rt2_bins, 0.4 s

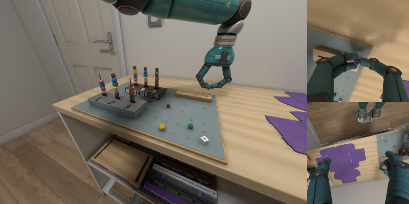R 371 -172 388, 0 0 -100, 0 100 0, 126, tips 0 -75 146, 12 74 147, -12 74 147. L 620 80 44, -2 4 -100, 40 -92 -4, 2, tips 0 12 129, 12 -8 131, -12 -8 131. Base. Head 34 29. Camera 178 50 193, 73 49 -48, 56 -83 0

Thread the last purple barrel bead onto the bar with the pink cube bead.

0 128 128 128 128 128 128 0 128 128 128 128 128 128 128 128 128 72 170 153 128 129 156 255 128 128 128 128 128 128 128 128 128 128 128 128 128 128
